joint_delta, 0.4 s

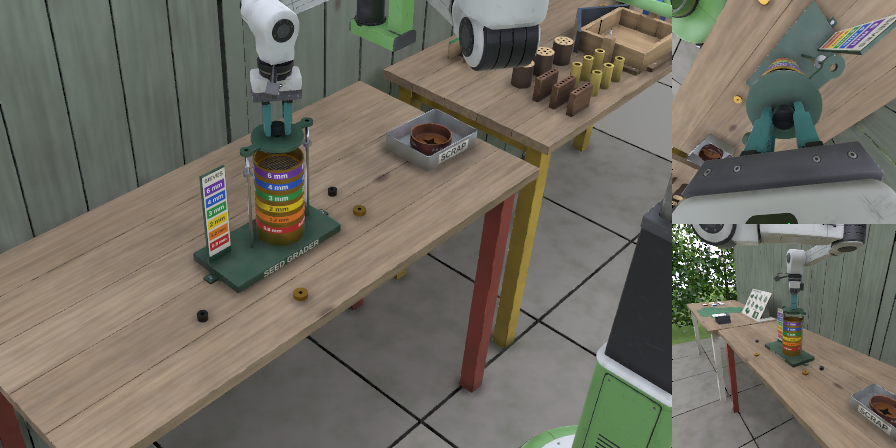R joints 32 91 -101 108 -93 80 -69, 717 157 288, 0 0 -100, 57 82 0, 29. Torso joints 574. Base. Camera -409 1129 1201, 55 -56 -62, -71 -71 1

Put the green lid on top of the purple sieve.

R500498498499498498495488 B500500500
